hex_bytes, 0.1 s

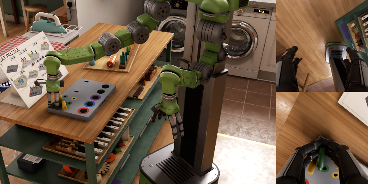R -440 971 1446, -12 99 -3, -26 0 97, 0, tips 18 -6 147, 18 6 147, -18 14 146, -18 -16 146. L 132 889 1147, 0 100 0, -59 0 81, 126, tips 18 74 147, 18 -74 147, -18 -74 147, -18 74 147. Base. Camera 1016, 0 53 85, 100 -1 0

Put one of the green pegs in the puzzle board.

8058007DB800800800FFF800800800800800800800800800800800800800800800800800800000800800800800800800800800800800800800800800800
